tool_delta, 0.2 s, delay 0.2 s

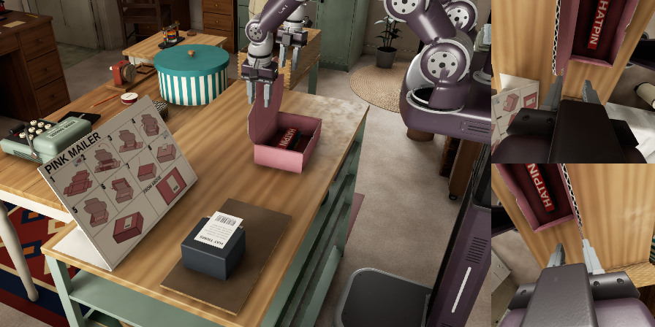R 146 585 1480, -7 100 -7, -86 -2 51, 36. L 38 586 1208, 1 99 11, 93 3 -38, 40. Base. Camera 1689, 0 56 83, 100 0 0

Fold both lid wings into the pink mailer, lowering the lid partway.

R507523499501501483500 L488474497500500500500 B500500500
